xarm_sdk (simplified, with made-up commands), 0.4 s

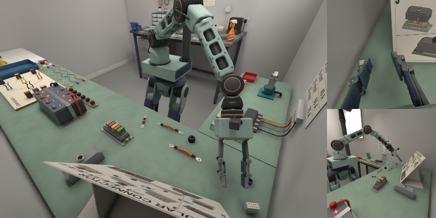R 493 646 958, 57 38 -73, 55 -84 -1, 49. Base. Camera 779 624 1406, -60 -49 -62, -61 79 -4
arm.set_servo_cartesian([492.8, 646.3, 957.8, -178.8, -43.4, 32.3])
arm.set_gripper_position(302)
base.move(0.0, 0.0, 0.0)

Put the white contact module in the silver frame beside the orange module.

arm.set_servo_cartesian([489.7, 713.4, 957.7, -178.6, -44.1, 29.2])
base.move(-0.1, 0.1, 0.0)
